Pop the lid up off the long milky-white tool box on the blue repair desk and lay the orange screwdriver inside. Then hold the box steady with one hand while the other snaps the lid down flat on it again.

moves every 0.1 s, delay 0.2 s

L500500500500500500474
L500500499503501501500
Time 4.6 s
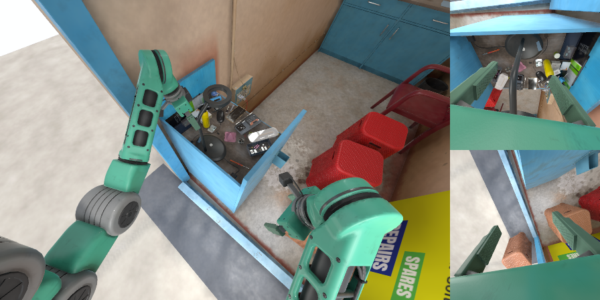C562 R539624266489599511572500569104e517602179 L464628357519598512448500585104e429602265

L500499499507502503500
L501500497514505506500
L502499496519507508500
L503498494523508510500
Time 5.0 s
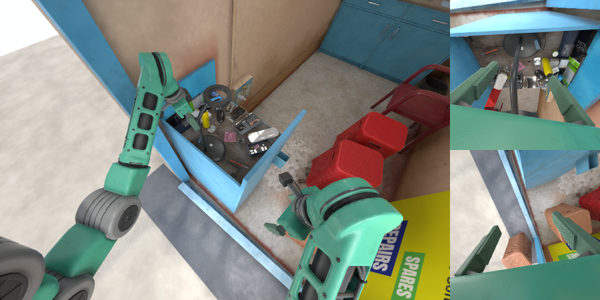C562 R539624266489599511572500569104e517602179 L464628357517597517449494586100e429603264

L503497494524508510500
L503496494524509511500
L504496494524510511500
L506495493524510512500
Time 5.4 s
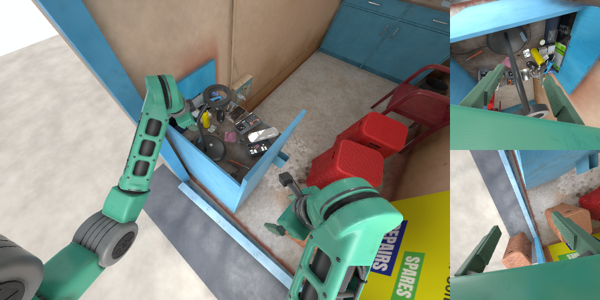C562 R539624266489599511572500569104e517602179 L465627355508589544461462584078e427610251

L507496493523510513500
L508496493522510513500
R500500500500500500484 L510497494522510514500
R498502504505504500500 L512498494522510514500
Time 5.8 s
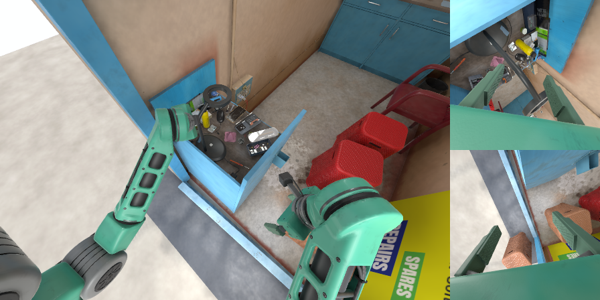C562 R539624266489599511572500569104e517602179 L468625352502570572483430569078e419616233

R494505511513510500500 L515499495522510514500
R490507516519515500500e492537482 L517500496521510514500e488503490
R487507519521517501500 L519503498521511515500
R485507520521517502500 L522505500521511515500
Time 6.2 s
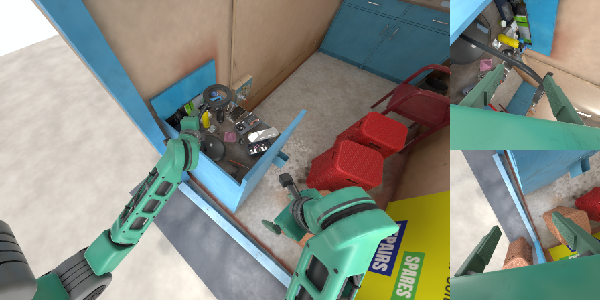C562 R538625268491597522577493563103e516607178 L472624350501550587503413550078e413618227

R483507521521517502500 L526508502521511516500
R482508520521518502500 L530510506520511516500
R482507520521518501500 L534514509520512516500
R483506519522518501500 L538518512519513515500
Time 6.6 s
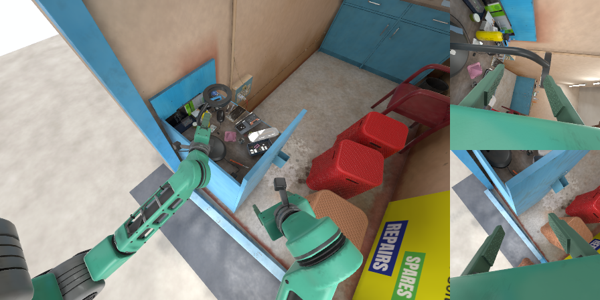C562 R532628276497587549589480540088e512619168 L481625350506525597527407523078e409620225

R485505517521518500500 L542522516519514515500
R488503514521518500500 L545524520518515515500
R492501511522517500500 L547527523516517515500
R496499509523516501500 L545528524513519516500
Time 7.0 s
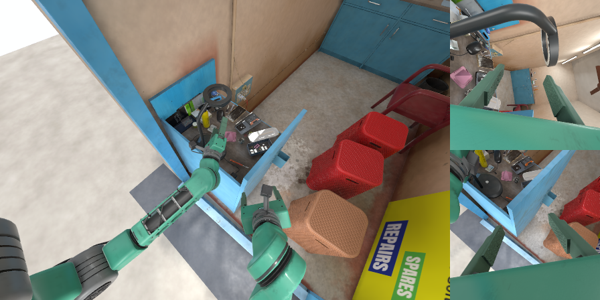C562 R526630283511571569596474511088e509626156 L496633355520503598548412492078e412625229

R499497507523514501500 L541528522509520516500
R501495506524513502500 L533525518505520517500
R501495504525511503500 L524520513502520519500
R501494503526510503500 L514514507499519521500
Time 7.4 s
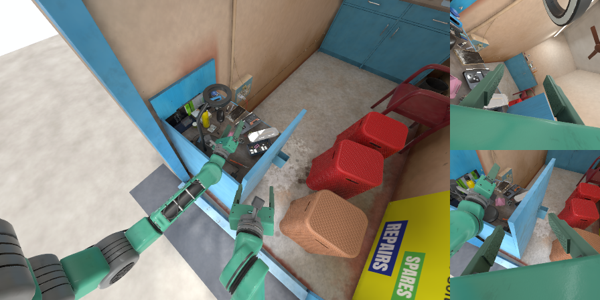C562 R524629286527549583596476483088e509628145 L514643364544494589559427466078e421631237

R501493502526508503500 L506509502498517522500
R501492503527505503500 L502506498497515523500e500488503
R501492502527503503500e502502493 L501506496497513525500e501489503
R500494501521501503500e501503496 L504507496498511526500
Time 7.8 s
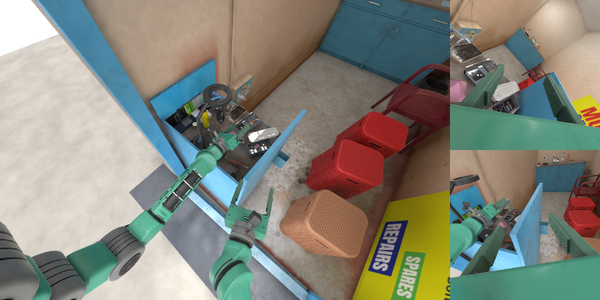C562 R525627287537521591593489465088e511630138 L519648366564509576567445450078e424632241

R499497501512500502500 L509510497498511526500
L514514500498511526500
L519516504497511525500
L525521507497512525500
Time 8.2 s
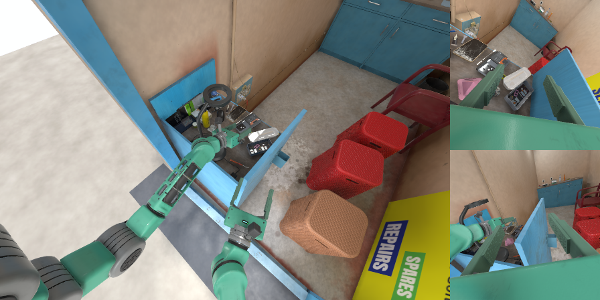C562 R525625288538500593593500462088e512631135 L521652364568534565574468441078e425628243

R501500500 L529524509496512525500
L530526510494512525500
L530525511492512524500
L526522510492511521500
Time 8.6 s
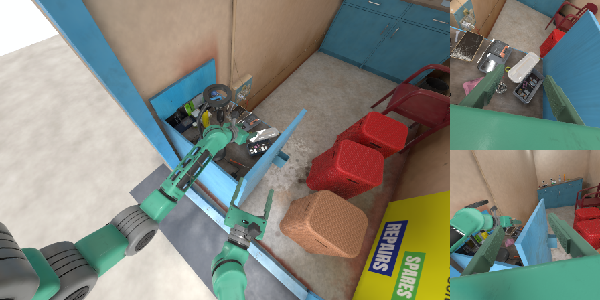C562 R525625288538500593593500462088e512631135 L531660367562558553571489430078e434624255

L520517507493509517500
L511511503495505511500
hold
hold
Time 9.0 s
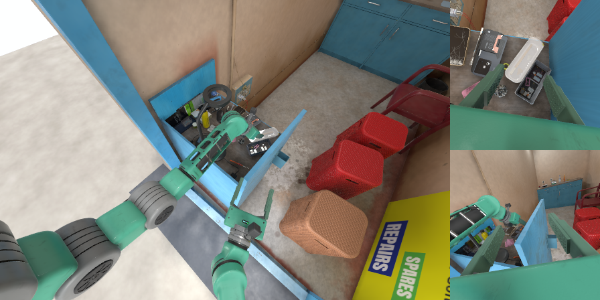C562 R525625288538500593593500462088e512631135 L540668370550577539562500421078e448616270

L500500499
hold
hold
hold
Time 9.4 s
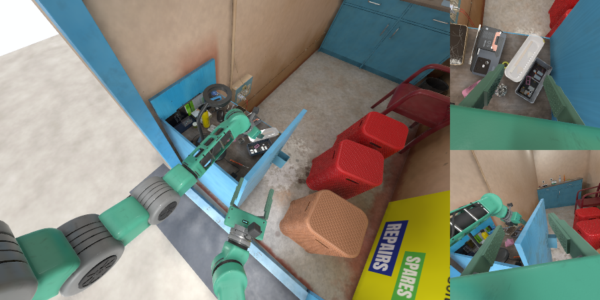C562 R525625288538500593593500462088e512631135 L541669370548579538561500421078e451613273

R500503500 L500503500
R500510500e500510500 L500510500e500508501
R500519500e500520500 L500519500e500518501
R500524500e500527500 L499525500e500526500
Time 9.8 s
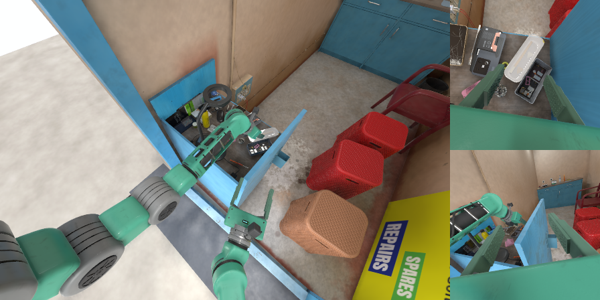C562 R525626288538500593593500462088e512631135 L541669370549579538561500421078e451613273

R500523500e500526500 L499525500e500525500
R500518500e500519500 L500519500e500519500
R500510500e500510500 Le500510500
hold
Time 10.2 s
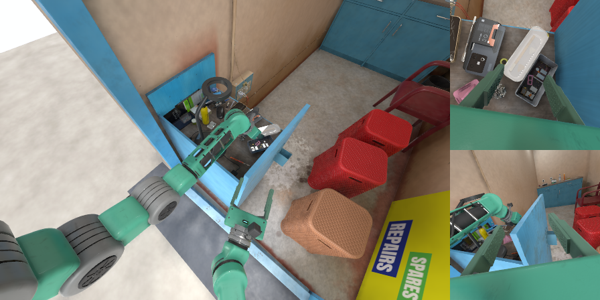C562 R525625288538500593593500462088e512630135 L541669370549579538561500421078e451612273

L500500500
hold
hold
L500501500
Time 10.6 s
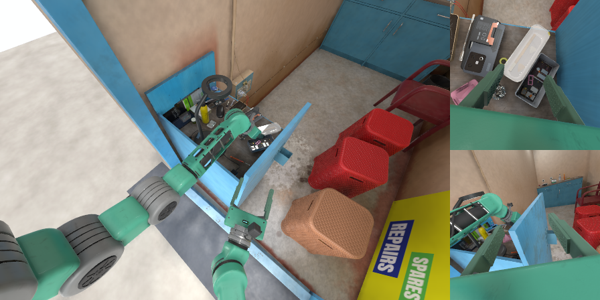C562 R525625288538500593593500462088e512631135 L541669370549579538561500421078e451613273

hold
R498500501 L498500501 B500500499
R497500501 L495500502 B501500497
R495500502500499500500 L492500503500499500500 B501499495
R495500503 L490500504 B501499493
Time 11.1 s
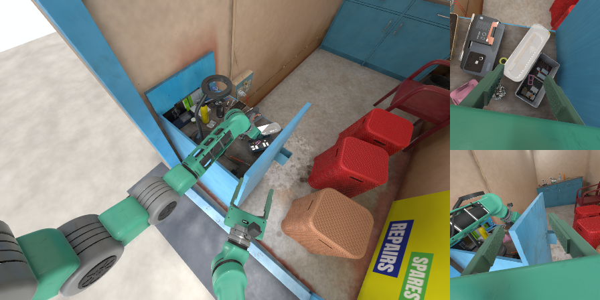C562 R525625288538500593593500462088e512631135 L541669371549579538561500421078e450613273

R493500503500498500500 L488499504500498500500 B501499492
R491500504500498500500 L484500505500498500500 B502499490
R489500505500497500500 L482500506500497500500 B502498488
R488500505500497500500 L480501506500497500500 B502498487
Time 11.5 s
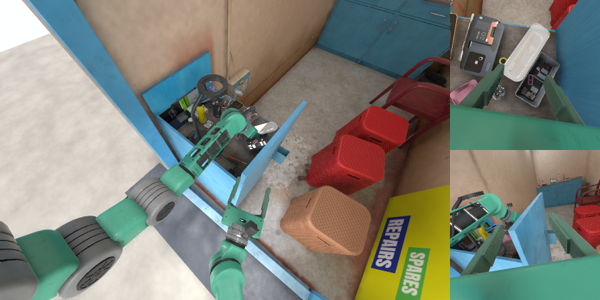C562 R522625289536500593593500464088e512631136 L536669372548579539563500422078e449614273

R486500505500496500500 L477500507500497500500 B502498485
R484500506500496500500 L474501507500497500500 B503498484
R484500507500496500500 L472500508500496500500 B503498483
R483500506500496500500 L472500508500496500500 B503497482
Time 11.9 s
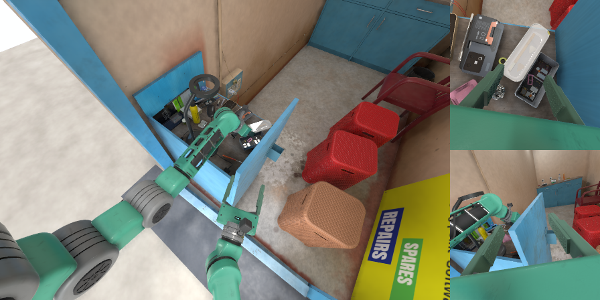C562 R517625291532500595595500468088e513632138 L528669374546579541566500425078e445615271

R481501505500496500500 L469500507500495500500 B503497480
R480500506500496500500 L467500507500495500500 B503497479
R479500507500495500500 L465501507500495500500 B503497478
R478500507500495500500 L463499508500495500500 B504497477
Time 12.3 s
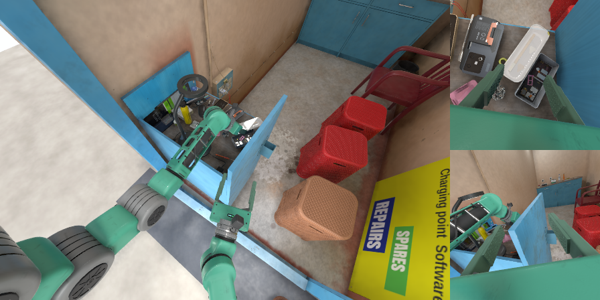C562 R511625293527500596596500473088e513632140 L517669377544579543570500429078e440617269

R478501506500495500500 L462500507500495500500 B504497476
R477500506500494500500 L462500506500495501500 B504497476
R476499506500494500500 L461500505500495501500 B504496476
R475500505500494500500 L460500504500495500500 B504496476
